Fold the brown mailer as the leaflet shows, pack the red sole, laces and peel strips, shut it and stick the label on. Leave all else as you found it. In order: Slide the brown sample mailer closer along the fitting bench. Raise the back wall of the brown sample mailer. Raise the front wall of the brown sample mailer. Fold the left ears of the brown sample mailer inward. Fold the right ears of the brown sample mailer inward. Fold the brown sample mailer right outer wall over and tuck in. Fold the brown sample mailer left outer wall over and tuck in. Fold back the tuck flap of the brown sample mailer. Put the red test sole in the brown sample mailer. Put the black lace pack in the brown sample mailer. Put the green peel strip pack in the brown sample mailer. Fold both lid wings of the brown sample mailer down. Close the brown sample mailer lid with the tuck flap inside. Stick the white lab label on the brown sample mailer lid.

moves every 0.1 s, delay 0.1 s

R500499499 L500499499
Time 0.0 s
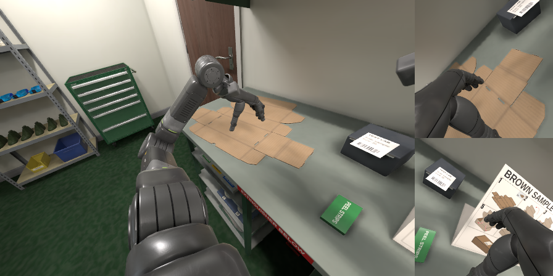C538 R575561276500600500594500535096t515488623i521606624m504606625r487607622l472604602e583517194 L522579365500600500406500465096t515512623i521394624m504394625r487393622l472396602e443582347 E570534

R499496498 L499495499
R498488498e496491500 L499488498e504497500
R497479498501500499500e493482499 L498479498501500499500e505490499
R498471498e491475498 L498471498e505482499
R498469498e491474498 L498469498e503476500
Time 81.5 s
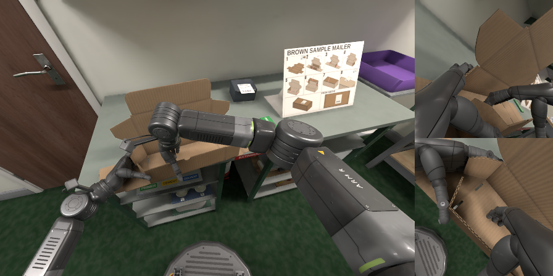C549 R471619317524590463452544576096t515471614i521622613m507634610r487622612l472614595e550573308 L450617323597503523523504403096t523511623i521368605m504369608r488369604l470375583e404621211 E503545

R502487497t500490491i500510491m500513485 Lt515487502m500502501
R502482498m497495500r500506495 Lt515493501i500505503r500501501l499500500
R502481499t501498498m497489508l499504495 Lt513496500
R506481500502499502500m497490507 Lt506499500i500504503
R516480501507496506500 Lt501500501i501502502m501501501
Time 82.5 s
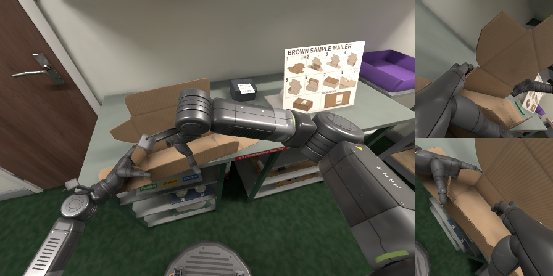C549 R484602317510599486436517575096t515464606i521629607m504631608r487631604l470624585e572568307 L450617323597503524524503403096t533514622i521369606m505369608r488369605l469375583e404620210 E503545

R533483503512490512500e555502483
R536487505511489511500
R538491506509487511500
R540495507507485510500
R541497508505483510500
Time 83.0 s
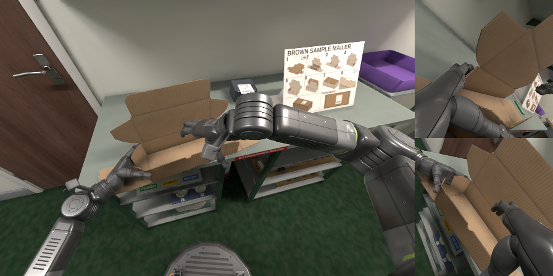C549 R500596320491600505421490561096t515464606i521629607m504631608r487631604l470624585e599571296 L450617323597503524524503403096t533514622i521369606m505369608r488369605l469375583e404620211 E503545

R541498508505483510500
R542498509505483510500
R542498510505485510500
R543499513502487512500
R539500515498493513500
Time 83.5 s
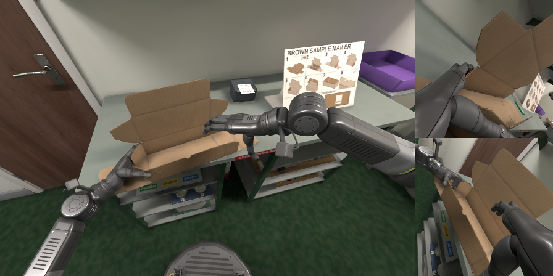C549 R520595325473596507412472538096t515464606i521629607m504631608r487631604l470624585e620574276 L449617323597503524524503403096t533514622i521369606m505369608r488369605l469375583e403620211 E503545

R531502517493501513500
R521503516488507511500
R513504515486510509500
R510504514485512507500
R508504513485512507500
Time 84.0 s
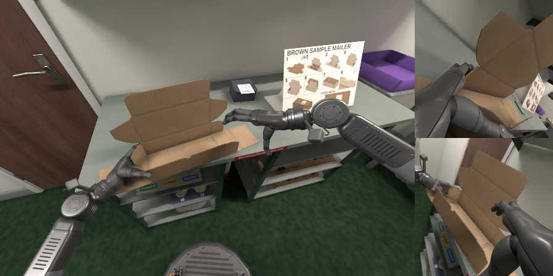C549 R530596332456589495422464552096t515464606i521629607m504631608r487631604l470624585e623577269 L449617323597503524524503403096t533514622i521369606m505369608r488369605l469375583e403620211 E503545

R508504513485512507500
R507504513486512507500e502499498
R507504513486513507500
R507504513486513507500
R508504513486512507500
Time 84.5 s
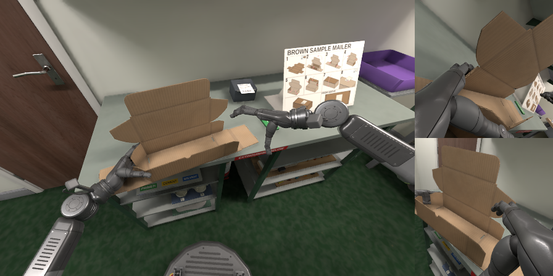C549 R533597337443581485440471574096t515464606i521629607m504631608r487631604l470624585e624577268 L449617323597503524524503403096t533514622i521369606m505369608r488369605l469375583e403620211 E503545

R508505513486512507500
R508505512485512507500
R507505512485512508500
R507505512486512508500
R507507512486512508500
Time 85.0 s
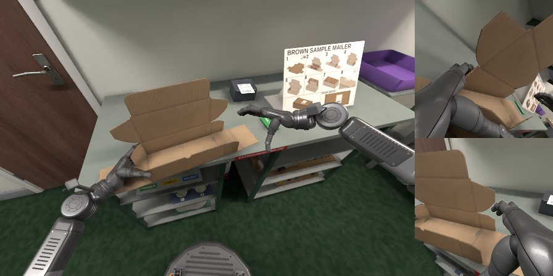C549 R537599343430568479459485590096t515464606i521629607m504631608r487631604l470624585e624578267 L449617323597503524524503403096t533514622i521369606m505369608r488369605l469375583e403620211 E503545

R505509511486511509500
R503514510486510511500
R499519508488508513500
R495526505490505516500
R490531503492503518500
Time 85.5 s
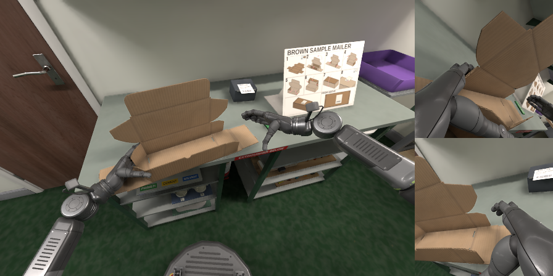C549 R537608346413545477475500597096t515464606i521629607m504631608r487631604l470624585e622584266 L449617323597503524524503403096t533514622i521369606m505369608r488369605l469375583e403620211 E503545

R488535501494501519500e481539495
R489531501496501516500
R494518501498500509500
hold
hold
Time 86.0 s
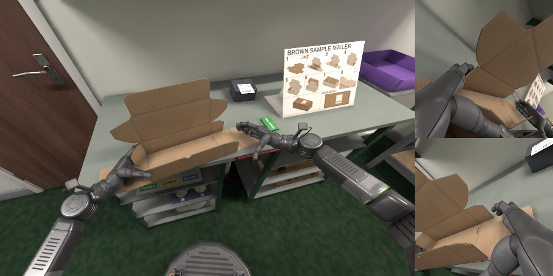C549 R534617347407527476475500597096t515464606i521629607m504631608r487631604l470624585e616597264 L449617323597503524524503403096t533514621i522369606m505369608r488369605l469375583e403620211 E503545

hold
R499500500
Lt501497501i501497499m500498502r499498500
Lt504497501i502504505m499504506r497504505
Lt506497500i504504505
Lt507496500i505504505m499504505r499503505
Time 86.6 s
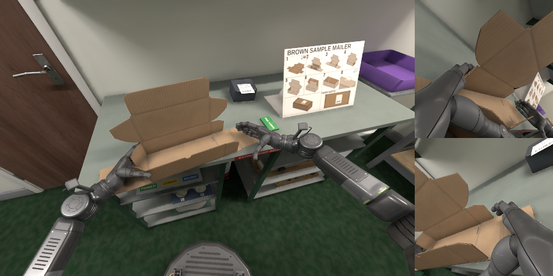C549 R533617346407528476475500597096t515464606i521629607m504631608r487631604l470624585e616597264 L449617323597503524524503403096t536515621i523368607m504370613r486370608l469375583e403620211 E503545

Lt507496500i505505505m499504505r500503504
Li503504504m500505505r500502503
hold
hold
hold
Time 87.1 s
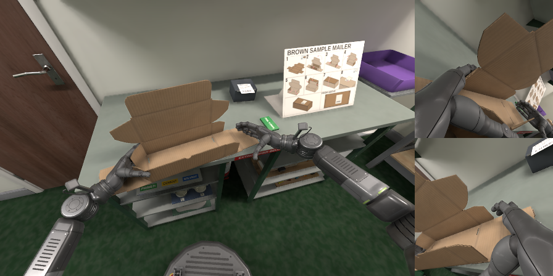C549 R533617346407528476475500597096t515464606i521629607m504631608r487631604l470624585e616597264 L449617323597503525525503403096t540515620i526368608m504372616r486369609l469375583e404621210 E503545

hold
Li501495495m500489494r499491493
Li501494494m500487492r498489490
Lt503496501i502495494m501487492r498489490
Lt505496500i502497496m500493496r499496497
Lt507496500i501501501m500500501r501502503
Lt508496499i500505505r501505505
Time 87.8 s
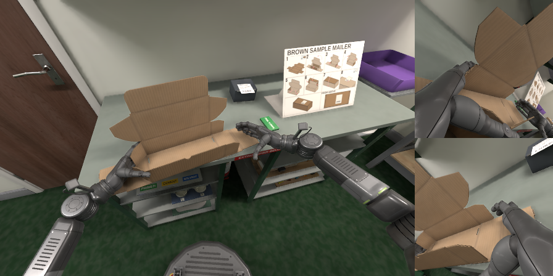C549 R533617346407528476475500597096t515464606i521629607m504631608r487631604l470624585e616597264 L450617323597504523523503403096t542515620i528360599m505357608r484358599l469375583e403620211 E503545

hold
hold
Lt505496500i498505506m500501501r500501501
Lt506496500i498504505
Lt506496500
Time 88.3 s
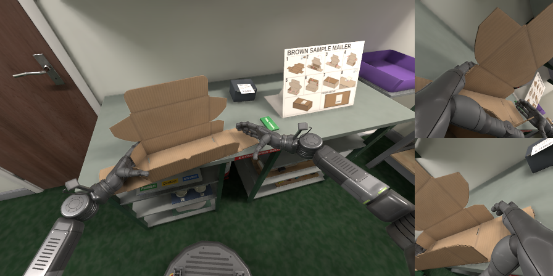C549 R533617346407528476475500597096t515464606i521629607m504631608r487631604l470624585e616597264 L449617323597503524524503403096t549515618i527361602m504360610r485363604l469375583e403620211 E503545

Lt503498500i498508507
Lt501500499i498511509l501500500
Lt501502499
hold
hold
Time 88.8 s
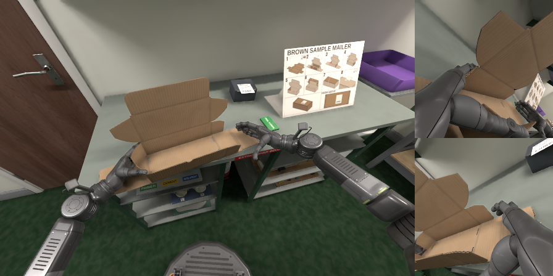C549 R533617346407528476475500597096t515464606i521629607m504631608r487631604l470624585e616597264 L449617323597503524524503403096t556516615i526366606m504360611r485363604l469375583e404621210 E503545

hold
hold
R504493512502497494500t500503503i500497503m500496503r500497503l501496504
R509486524504494487500t500509508i500491508m500490508r500491508l502492509
R512481532506492483500t500512510i500489510m500487510r500488510l502489511
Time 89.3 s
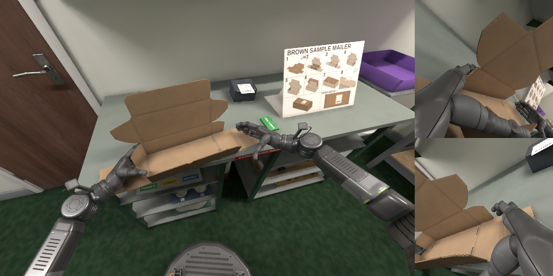C549 R535615349409532475473499596096t515465608i521628608m504629610r487629606l471621588e615594269 L449617323597503524524503403096t557517615i526367607m504360611r485363604l469375583e404621211 E503545

R512484530506491482500t500511508i500488509m500488509r500488509l501488510
R510486527506490483500t500508505i500487509m500488508r500487508l500488509
R508489524507489483500t500505503i500487508m500488507r500488507l500496503
R505494519508489485500t500504502i500494504m500495503r500495503l500496503
R503498514509488486500t500504502i500494503m500495503r500496503
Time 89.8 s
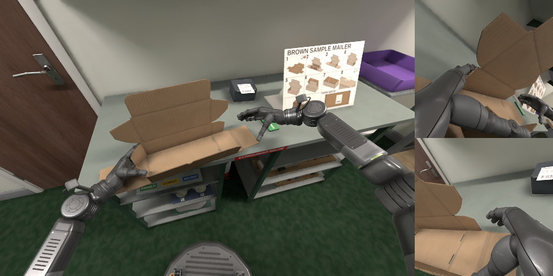C549 R540610361427559466457499590096t515479618i521609623m504610624r487610620l472607601e609583284 L449617323597503525524502403096t557517615i526367607m504360611r485363604l469375583e403620210 E503545

R502501511509487487500t500506503m500498501r500497502
R501502510508486487500t500503501i500496501m500499500
R500502510508486487500t500510503i500492503m500495501
R499502509509487488500t500503502i500501500m500499500
R500502509509487487500t500507502i500498501m500497501e484484516
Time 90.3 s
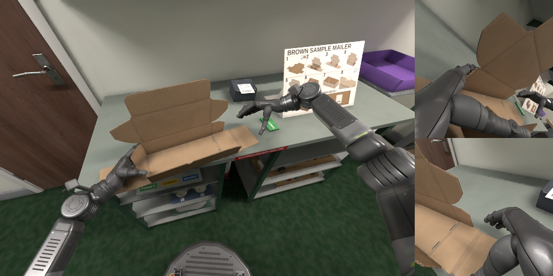C549 R542611366450577462438498578096t515488622i521602625m504605625r488607622l472604602e600577293 L449617323597503525525502403096t557517615i526367607m504360611r485363604l469375583e403620210 E503545

R501503509509487487500t500499501i500504499m500502500e484484515
R500502509509486487500e483485515
R500503508509486488500e483488513
R500503508509486488500
R500503508509486487500
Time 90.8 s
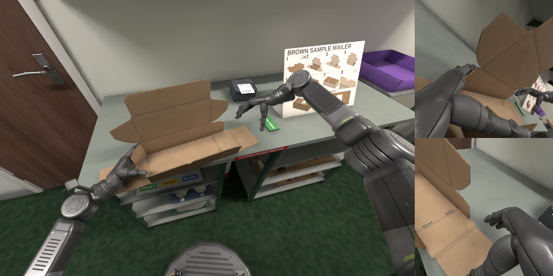C549 R544613370475591466422502562096t515488623i521605625m504606625r488606622l472604602e592571300 L449617323597503525525502403096t557517615i526367607m504360611r485363604l469375583e404620210 E503545

R500503508509486487500
R500503508508487487500
R500503508509487488500
R500504508509487488500
R501504508509486488500
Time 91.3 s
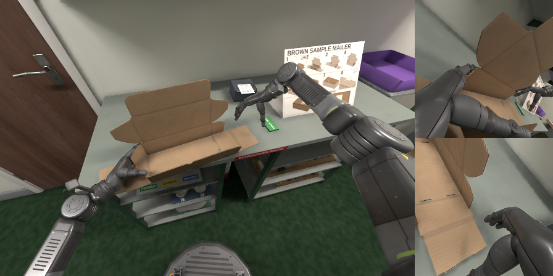C549 R545616375504598479410513542096t515488623i521605625m504606625r488606622l472604602e585566304 L450617323597503525525502403096t557517615i526367607m504360611r485363604l469375583e404620210 E503545

R501506507508487487500
R501517503507488489500
R502526499506491491500
R504522494504494495500
R506510490502498498500
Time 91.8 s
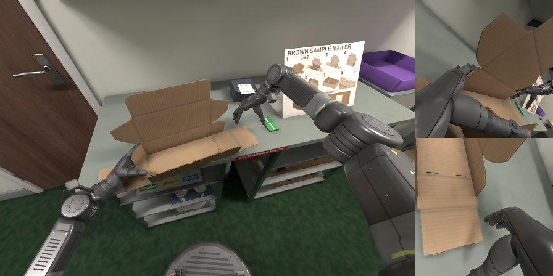C549 R546623377522597492407524528096t515488623i521605625m504606625r488606622l472604602e583568304 L450617323597503525524502403096t557517615i526367607m504360611r485363604l469375583e404620210 E503545

R507502485500501500500
R508502482499504500500e527501488
R508502480499505500500m501499500
R508502480499505499500
R508502480499504499500m501497500
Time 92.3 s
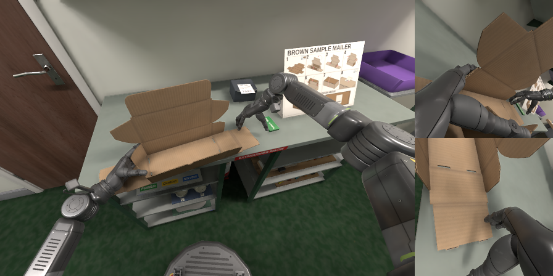C549 R550624370522597493408523532096t515488623i521605624m503608625r488606622l472604602e596569298 L450617323597503524524502403096t557517615i526368608m504360611r485363604l470375583e404620210 E503545

R508501480499504500500i501501499m501497501 Lt500498501i501494495
R508501480499505500500 Lt503498500i502491492
R508501480499505500500m501497501 Lt505498499i503491492
R507501481498504499500i500503499m501496501 Lt506498498i503494493
R506500482499504499500i500505498 Lt506498498i502499498
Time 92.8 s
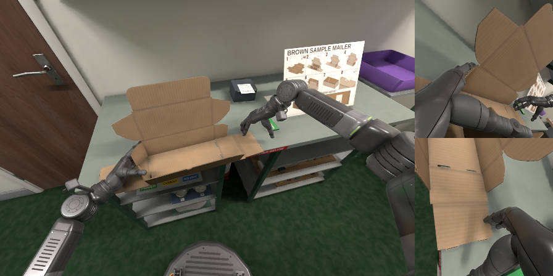C549 R553624360521597491411523539096t515488623i521603625m504608625r488606622l472604602e606570292 L450617323597503524524502403096t562516613i528359600m504360611r485363604l470375584e403620210 E503545

R503491491499503499500 Lt505499498i500501500
R501482500i500504498m501495501
R498482505i500503499m501496501
Ri500502499m501500500
Rm500502499 Lt501499500
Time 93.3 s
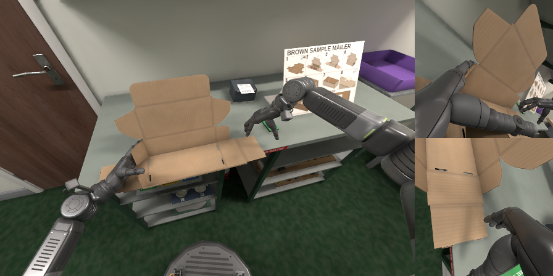C549 R554619357522597490412524541096t515488623i521606624m505603626r488606622l472604602e607568291 L450617323597504524524502403096t569515610i528359598m504360611r485363604l470375584e403620210 E503545

Rm499503499 Lt504499498
Lt506498497
Lt506499497
hold
R499500502 Lt504499498
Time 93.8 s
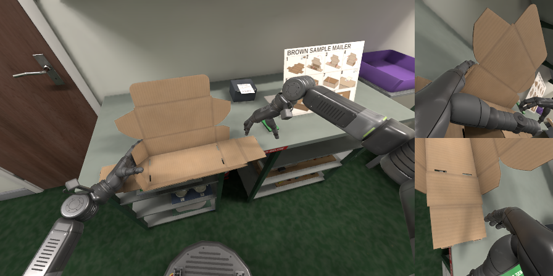C549 R554618358522597490412524541096t515488623i521606624m504606625r488606622l472604602e607567291 L450617323597504524524502403096t575514607i528359598m504360611r485363604l470375584e403620210 E503545

R498500502
hold
hold
hold
R490484488503504506500e514495489
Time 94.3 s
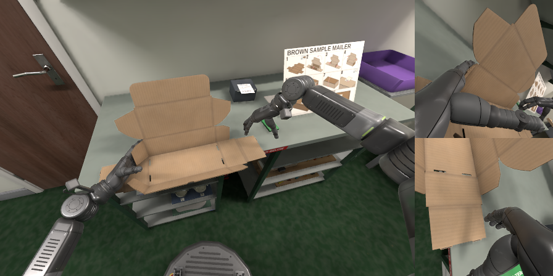C549 R554619358522597490412524541096t515488623i521606624m504606625r488606622l472604602e607568291 L450617323597504524524502403096t578513605i528359598m504360611r485363604l470376584e403620210 E503545

R480468475506507512500e526493478
R472458465509510516500
R469463462509510515500
R464472461509511514500
R460482460509512512500
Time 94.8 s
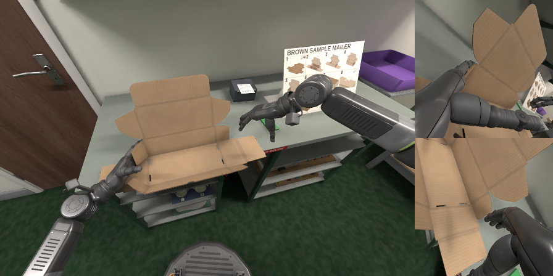C549 R539602341498600504418496557096t515488623i521606624m504606625r487606622l472604602e619565280 L450617323597504524524502403096t578513605i528358598m504360611r485363604l470376584e403620210 E503545

R457490458508513511500
R456493458508513510500
R454494457508513510500
R454495458509513510500
R454501460509513510500
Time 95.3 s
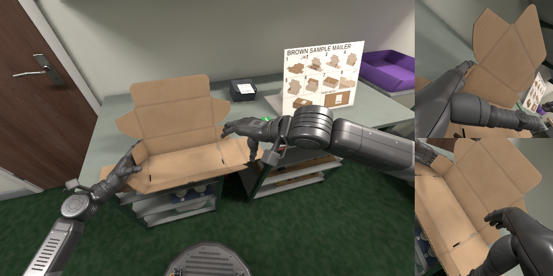C549 R519599323485597519433476570096t515488623i521606624m504606625r487606622l472604602e619571278 L450617323597504524524502403096t578513605i528358598m504360611r485363604l470376584e403620211 E503545

R455509465508513510500
R459524475507512508500e459548518
R462537486506510506500e458551510
R468541508503507502500
R475534527499504499500
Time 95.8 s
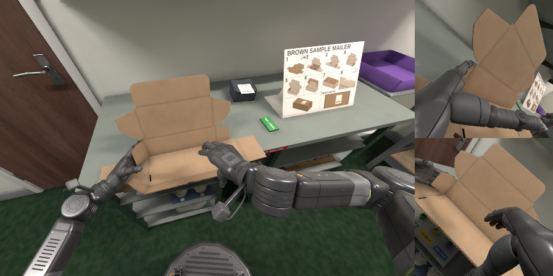C549 R500611313478592532450461577096t515488623i521606624m504606625r487606622l472604602e601592285 L450617323597504524524502403096t578513605i528358598m504360611r485363604l470376584e403620211 E503545

R483518535494502496500
R489502530490500493500
R492492527487500492500
R492493525486500491500
R493497523486500492500t500502501e481477521
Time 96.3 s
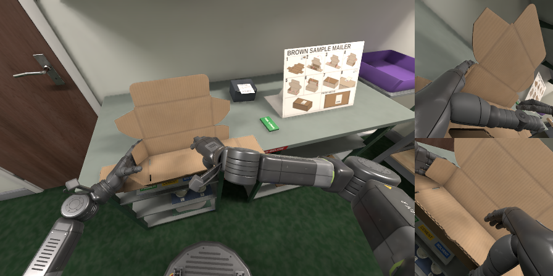C549 R495614326489598517448480583096t515486622i521606624m504606625r487606622l472604602e591587295 L450617323597504524524502403096t578513605i528358598m504360611r485363604l470376584e403620211 E503545

R493499522486500491500
R494502520486500492500t500503501
R494504516487500492500t500504501
R498507507488500492500
R500508499489500493500t500504501
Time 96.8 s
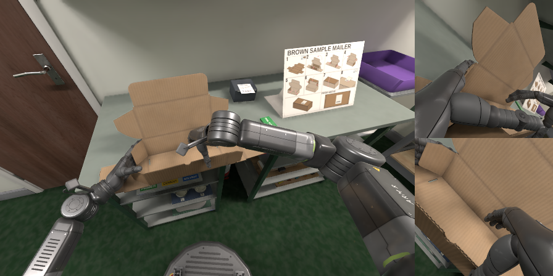C549 R493616332503600494447506584096t515486622i521606624m504606625r487606622l472604602e581580302 L450617323597504524524502403096t578513605i528357597m504360611r485363604l470376584e403620210 E503545

R502509494489500493500t500504501
R501509493489500493500t500504501
R500508493489500493500
R499506494490500493500t500504501
R498504495490500494500t501504501
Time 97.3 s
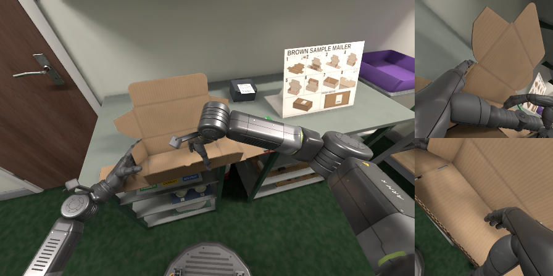C549 R493619328515596477449528581096t515488623i521606624m504606625r487606622l472604602e576579304 L450617323597504524524502403096t578513605i528357597m504360611r485363604l470376584e403620210 E503545

R497503496490500494500t501504501
R497502497489500493500
R497502497490500493500
R498508499t501502500
R499513500497500498500
